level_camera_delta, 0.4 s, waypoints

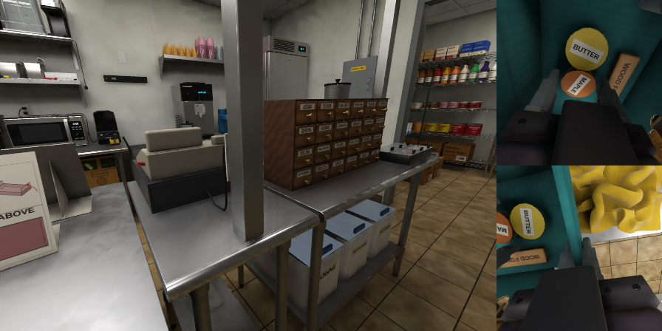R -1805 261 226, 12 98 -16, -82 1 -57, 13. L -1679 273 251, 1 100 0, -57 0 82, 61. Base. Camera 382, -1 28 96, 100 3 0

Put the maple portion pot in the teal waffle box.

R500499500500500499494 L500490499500500500497 B500500500
